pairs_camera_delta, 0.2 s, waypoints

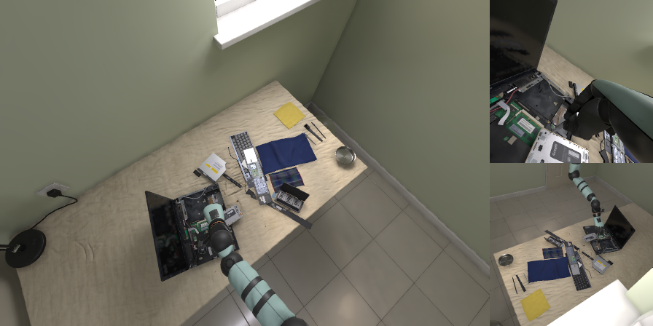R -147 236 877, -4 30 95, -43 -86 26, 0, tips 15 38 124, 21 53 126, 5 50 124, -12 43 55, -28 40 51. Base. Camera 1777, 0 -38 -93

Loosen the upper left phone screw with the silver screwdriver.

position x=+3 y=+3 z=+1 rotation rx=-0.3 ry=-10.7 rz=-25.4 thumb thumb_x=+2 thumb_y=+17 thumb_z=-6 index index_x=-1 index_y=-12 index_z=-5 middle middle_x=+0 middle_y=-5 middle_z=-3 ring ring_x=+0 ring_y=-1 ring_z=+1 little little_x=+0 little_y=-1 little_z=+1 | base forward=+0 left=+0 turn_left=+0.0
